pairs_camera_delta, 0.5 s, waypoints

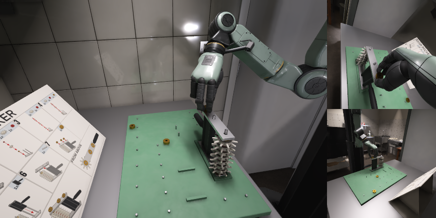R 149 -14 514, 4 89 46, -56 41 -73, 21, tips 19 34 149, 31 74 150, 8 76 150, -13 49 79. Base. Camera 422, -4 -89 -46

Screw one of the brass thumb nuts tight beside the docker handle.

position x=+1 y=+0 z=+0 rotation rx=+1.3 ry=+30.3 rz=+15.9 grip=-19 thumb thumb_x=+1 thumb_y=+14 thumb_z=-4 index index_x=-1 index_y=-5 index_z=-2 middle middle_x=+0 middle_y=-6 middle_z=-2 ring ring_x=+0 ring_y=+0 ring_z=-5 | base forward=+0 left=+0 turn_left=+0.0
